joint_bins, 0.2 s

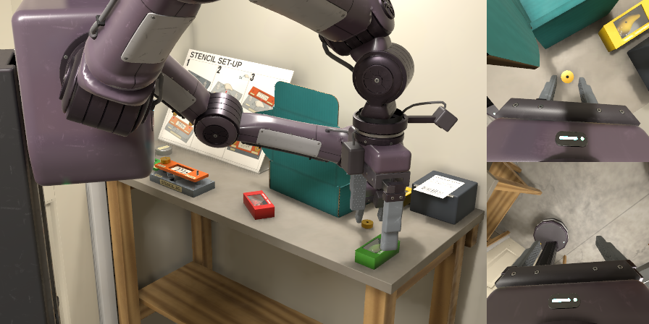R joints -22 135 22 120 -61 31 147, 419 -295 321, 0 0 -100, 0 -100 0, 110. L joints 42 6 -27 44 6 -87 99, 637 249 36, 1 39 -92, 100 -3 0, 42. Torso joints 908. Base. Camera 91 -1088 753, 17 91 -38, 98 -19 -1

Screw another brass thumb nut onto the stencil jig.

128 128 128 128 128 128 128 255 126 130 128 126 123 137 122 98 128 128 128 128
